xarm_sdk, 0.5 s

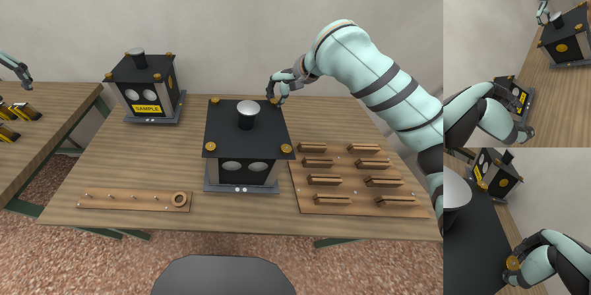R 586 -143 996, 1 0 -100, 87 49 0, 21, tips 13 22 105, 18 56 106, 3 55 105. L 437 423 1123, 0 0 -100, -82 57 0, 34, tips 13 -16 104, 18 -63 105, 3 -63 105. Base. Head 2 42. Camera 176 3 1299, 60 2 -80, 3 -100 -1
right.set_servo_cartesian([586.4, -143.0, 996.1, 179.8, 0.2, 119.4])
right.set_gripper_position(220)
right.move_thumb(13.1, 21.8, 104.6)
right.move_index(17.7, 55.6, 105.7)
right.move_middle(3.4, 55.0, 105.3)
left.set_servo_cartesian([437.1, 422.7, 1122.9, 179.9, 0.0, -124.7])
left.set_gripper_position(359)
left.move_thumb(13.0, -16.1, 104.3)
left.move_index(17.8, -62.7, 105.2)
left.move_middle(3.3, -62.7, 105.1)
base.move(0.0, 0.0, 0.0)
head.move(1.9, 41.8)

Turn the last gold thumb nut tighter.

right.set_servo_cartesian([586.3, -142.4, 995.4, 180.0, 0.2, 117.7])
right.set_gripper_position(30)
right.move_thumb(13.6, 35.7, 101.2)
right.move_index(17.2, 43.7, 103.1)
right.move_middle(3.3, 49.2, 104.3)
left.set_servo_cartesian([437.0, 423.0, 1122.8, 179.9, 0.0, -124.7])
left.set_gripper_position(356)
left.move_thumb(13.6, -16.1, 104.1)
left.move_index(17.7, -62.6, 105.2)
left.move_middle(3.3, -62.8, 105.0)
head.move(2.0, 41.8)
